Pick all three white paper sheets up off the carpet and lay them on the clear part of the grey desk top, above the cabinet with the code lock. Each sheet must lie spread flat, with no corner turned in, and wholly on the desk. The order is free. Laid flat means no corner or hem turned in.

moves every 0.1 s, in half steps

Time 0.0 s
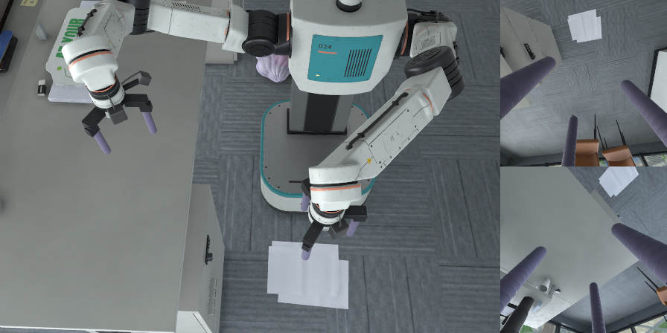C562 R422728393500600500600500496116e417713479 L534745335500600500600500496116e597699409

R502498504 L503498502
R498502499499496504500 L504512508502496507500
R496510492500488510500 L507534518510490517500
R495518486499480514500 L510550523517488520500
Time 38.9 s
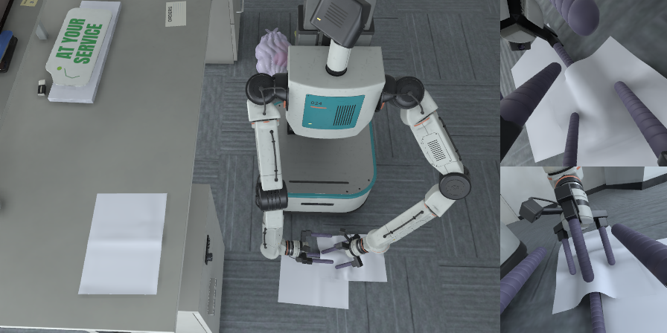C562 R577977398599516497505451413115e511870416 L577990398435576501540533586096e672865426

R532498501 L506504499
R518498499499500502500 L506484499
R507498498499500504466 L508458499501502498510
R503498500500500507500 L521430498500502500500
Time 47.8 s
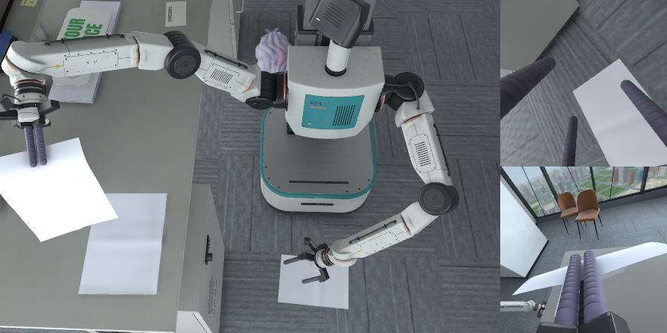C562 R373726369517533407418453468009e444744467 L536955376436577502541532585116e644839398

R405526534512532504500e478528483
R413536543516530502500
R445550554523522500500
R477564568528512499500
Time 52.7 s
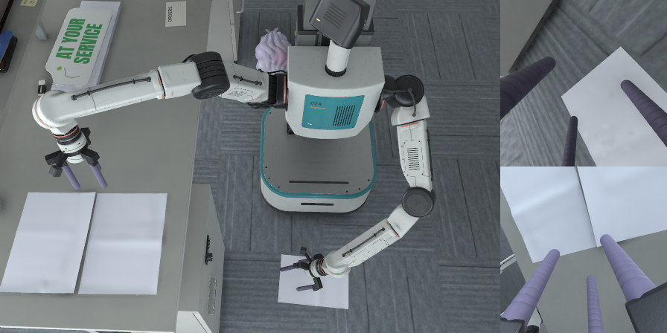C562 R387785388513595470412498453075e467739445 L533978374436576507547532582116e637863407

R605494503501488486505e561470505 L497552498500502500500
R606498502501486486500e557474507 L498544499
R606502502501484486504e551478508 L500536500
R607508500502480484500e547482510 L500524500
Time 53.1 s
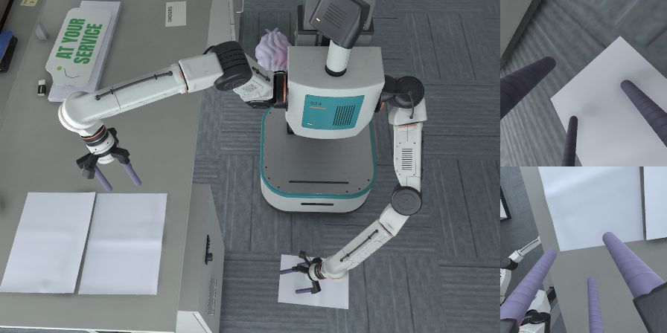C562 R407785389524593472416505446084e481732447 L532987374436576508548532582116e630872413

R607512500502478484505e543484509 L500514500
R606516499502478484500e538488509 L501508498
R606518499503476482503e534490508 L500506500
R607522497503474482500e530494507 L502506501
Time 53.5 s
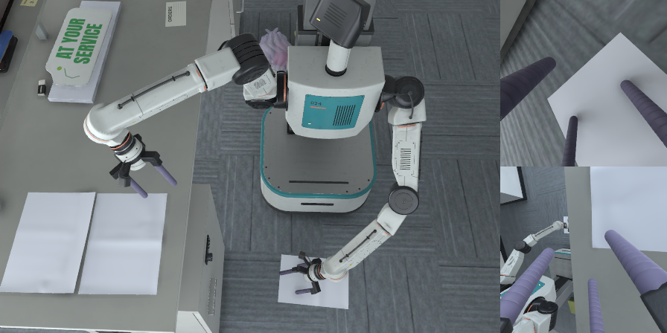C562 R434790388541589480430517431092e492729450 L532990374436576507547532582116e628874415

R607526497503472482504e526496505 L503508502
R605530496504472481500e522498501 L509510504
R602532497506470482503e517500498 L516512509
R602536497506468482500e513504492 L520512513
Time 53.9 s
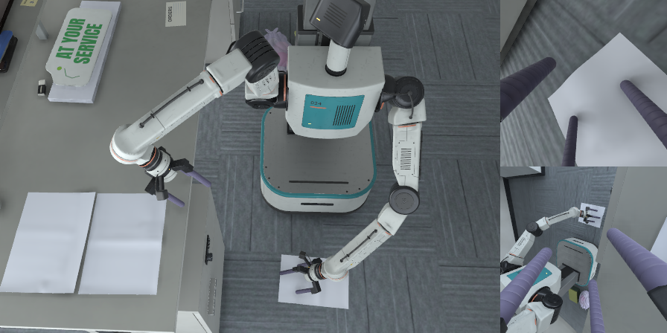C562 R457797388555583493449527418099e498728450 L533990374435576507547533582114e629874415

R601536495506470482503e511506488 L524514515
R598538499508470483500e510508483 L525514516500500497500
R597540497508470483503e510510477 L527514518
R594544498508470483500e510514473 L528514519
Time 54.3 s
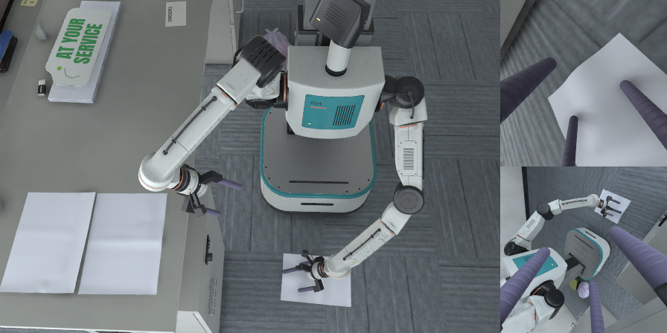C562 R476805387564576510470536412105e502729447 L535990375435576506546533583114e633874415

R593546499509472484500e513516470 L530514520500500497500
R590550500509474484500e514520465 L532514521
R586552502509476484505e516522462 L533514522
R583556502506478485500e518526459 L535514524501500496500
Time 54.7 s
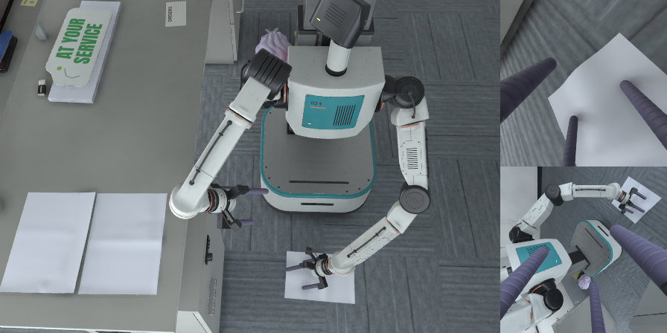C562 R496817387568567529494545411110e506733440 L539990378435576505545533583114e638873416

R583560502506480485500e521528458 L536514525
R578564503505482486500e521532456 L536514525
R575568503504484485504e522536457 L539514524500500497500
R571572505502488484500e523540455 L541514526
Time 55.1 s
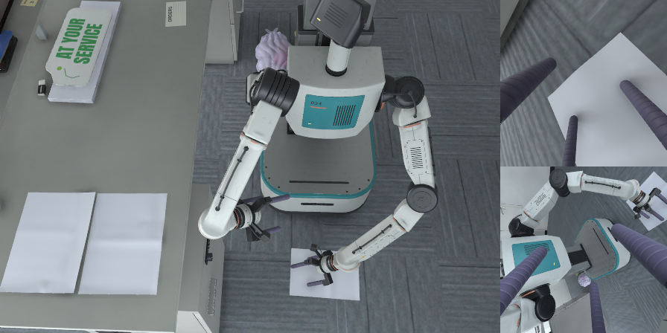C562 R516833388570556543514548413114e511740431 L545990382435576504543533584113e644872416

R565576506499490484500e523542455 L540514527
R561578505496494485500e506540459 L540514527500502497500
R558582506495498484500e492538461 L541514528500500497500
R551586508493502482500e498544459 L541514528
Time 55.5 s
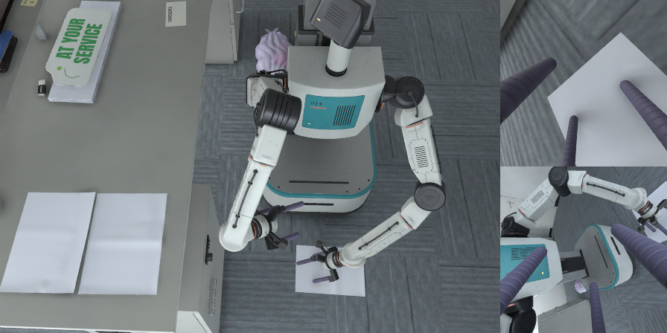C562 R528849389574549545523544414114e513749422 L551990385435575503542533584113e651871417

R547588507490506483500e509552457 L540514527
R540592507485512484500e511554458 L540514527501502496500
R536594509482516484500e506556459 L540514527501500496500
R531596508479518484500e501562458 L537514528
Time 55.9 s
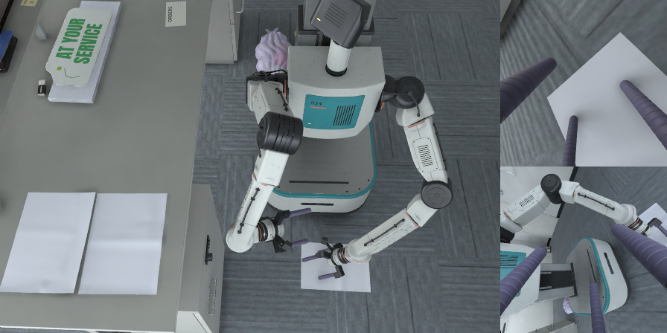C562 R538870390584542535522532408114e515761412 L557990388435576503542533585114e657869419

R527596508478518486500e496568459 L535514526
R524596508477520488500e492572461 L534514525
R524596508474520488500e490578463 L534514525500500497500
R521598508474520491500e489582464 L532514524
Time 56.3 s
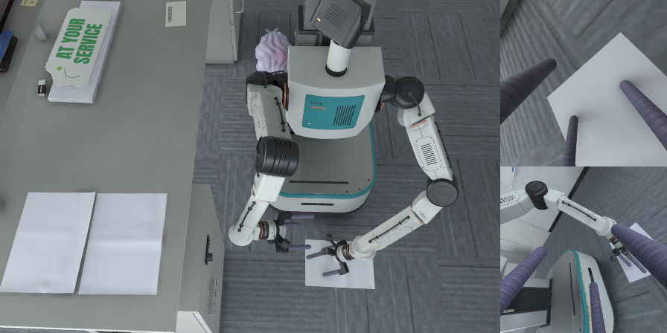C562 R544895392592536513509511401114e513777403 L562990392435576502541533585113e662869421

R521598508473518492500e487588468 L530514523
R520598510472518494500e483594472 L530514523
R518598509474518495500e484598478 L529514522
R516596509472514497500e485602484 L527514520501500496500
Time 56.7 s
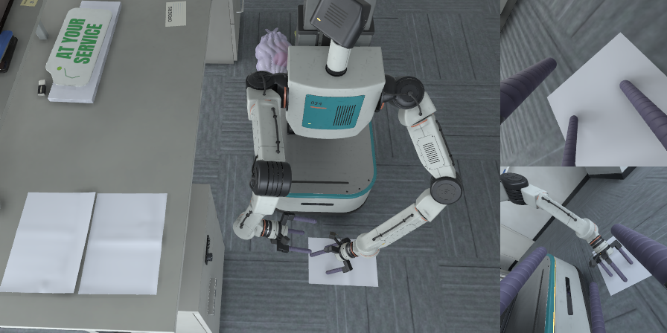C562 R549918394595532494496490401114e509798397 L566990394435576502541533585113e665868423

R513598510470512500500e487604490 L527514520
R507598510472506504500e494602498 L526514519
R502598511474500505500e499602504 L524514518500502497497
R498594509476494502500e497600510 L521514516
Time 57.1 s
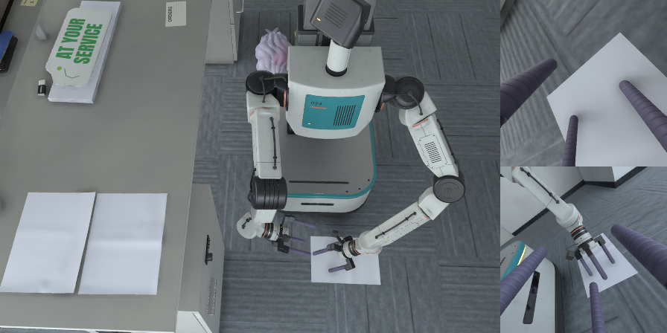C562 R550940396594530485494469405114e507822396 L569990396435576502540533586109e668868424

R498592509478490499500e497604518 L516514512500502497492
R498586509481488496500e492602524 L516514509
R500580507485488494500e486598529 L512514507500502497497
R499572504489488492500e482592534 L514514505
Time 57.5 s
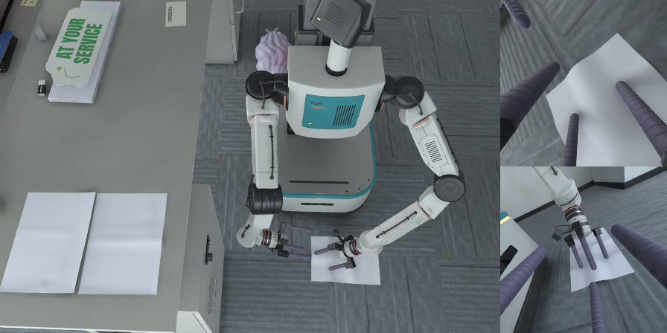C562 R550957398596524489501458409114e505845402 L569990397434576502540533585101e668868425

R499568504490490490500e483590540 L514514505501502496494
R500560503492490491500 L515516504
R499552502493492492500 L512514504500500497500
R500530500495496496500
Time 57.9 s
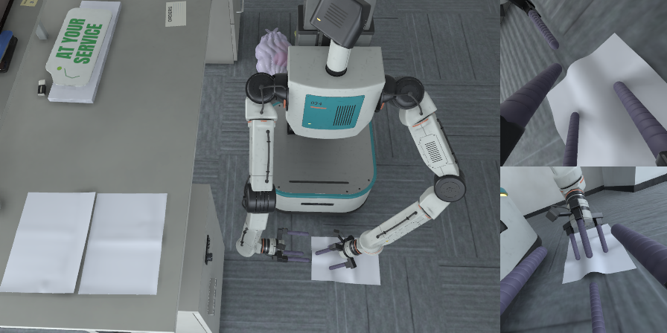C562 R550971398599516496505451413114e500864411 L570990397435576502541533585094e669868425

hold
R500498497
hold
R500498500500500500500
hold
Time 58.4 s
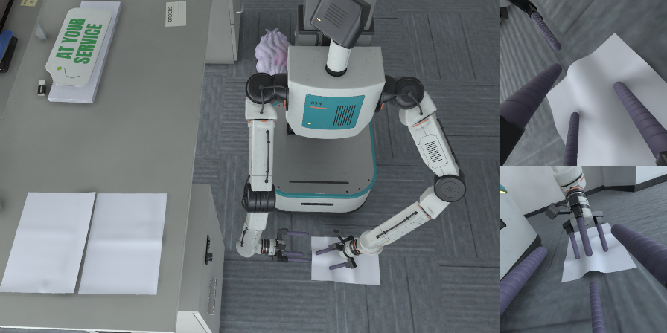C562 R550972398599516497505451413114e500865412 L570990397435576502541533585094e669868425

R504502501 L512514504500500497492
R514508501 L512516504
R524510501
R526512502 L510514503500500497490
